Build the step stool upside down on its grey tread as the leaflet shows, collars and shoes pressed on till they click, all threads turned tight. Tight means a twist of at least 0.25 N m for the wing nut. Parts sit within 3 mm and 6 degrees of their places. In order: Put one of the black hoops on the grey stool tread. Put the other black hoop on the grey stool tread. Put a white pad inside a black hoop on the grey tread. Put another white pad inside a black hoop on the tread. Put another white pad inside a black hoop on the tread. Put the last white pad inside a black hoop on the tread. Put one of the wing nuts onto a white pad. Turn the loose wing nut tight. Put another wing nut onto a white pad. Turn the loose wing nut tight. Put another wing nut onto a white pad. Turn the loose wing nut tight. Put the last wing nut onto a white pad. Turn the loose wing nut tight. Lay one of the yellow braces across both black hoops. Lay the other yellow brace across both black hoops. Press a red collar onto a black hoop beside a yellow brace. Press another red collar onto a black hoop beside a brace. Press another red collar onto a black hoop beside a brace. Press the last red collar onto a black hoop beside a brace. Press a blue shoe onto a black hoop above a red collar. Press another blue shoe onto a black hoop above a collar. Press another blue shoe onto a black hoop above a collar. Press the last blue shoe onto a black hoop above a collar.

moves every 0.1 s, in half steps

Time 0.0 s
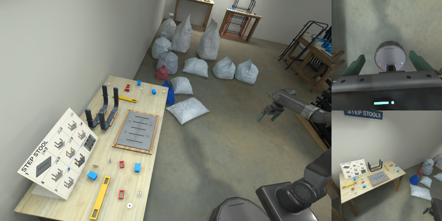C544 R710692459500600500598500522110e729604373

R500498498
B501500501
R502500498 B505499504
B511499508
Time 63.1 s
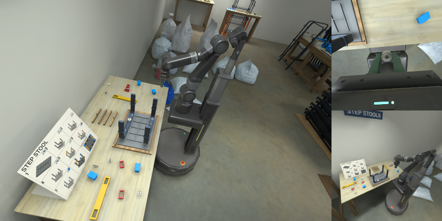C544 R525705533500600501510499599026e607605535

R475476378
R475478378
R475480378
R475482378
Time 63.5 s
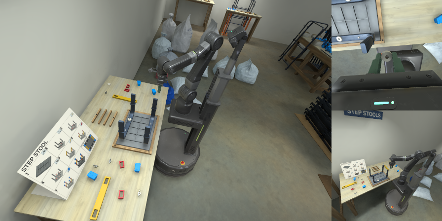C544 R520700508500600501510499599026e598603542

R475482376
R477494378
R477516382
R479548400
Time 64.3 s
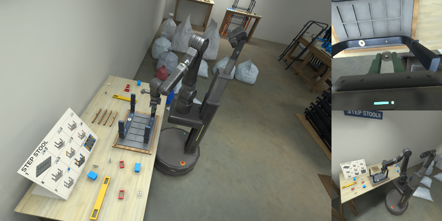C544 R513724473500600500510500599026e569602517

R500604496
R500582502
R500556502
R500532502
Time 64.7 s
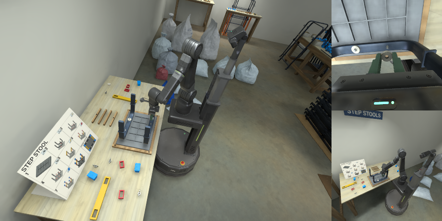C544 R513739473500600500510500599026e559606504

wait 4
R500500502
hold
hold
hold
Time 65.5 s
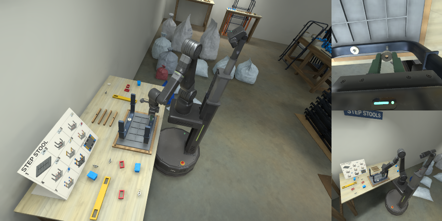C544 R513740473500600500510500599026e558606503

R500516504
R500534504
R500542504
R502542504
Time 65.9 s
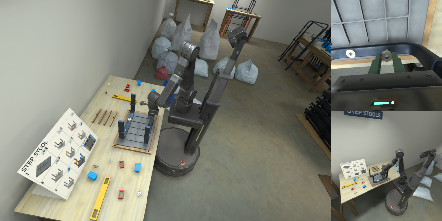C544 R513746474500600500510500599026e554609498

R502534504
R500524502
R500516500
R500516502
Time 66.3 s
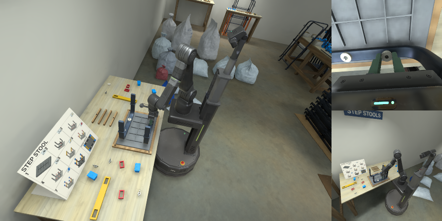C544 R513753474500600500510500599026e550611494

R500516502
R500514502
hold
hold
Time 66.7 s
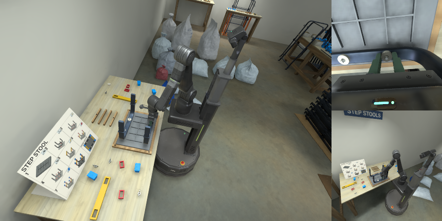C544 R513755474500600500510500599026e548613491

hold
hold
R502500502500500500524
hold
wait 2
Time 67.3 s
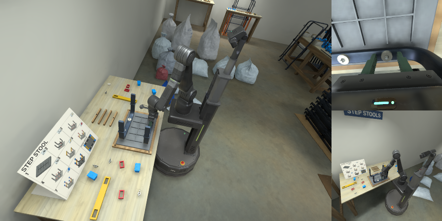C544 R513755474500600500510500599050e548613491

hold
hold
R500486502
R500464502
R500434502
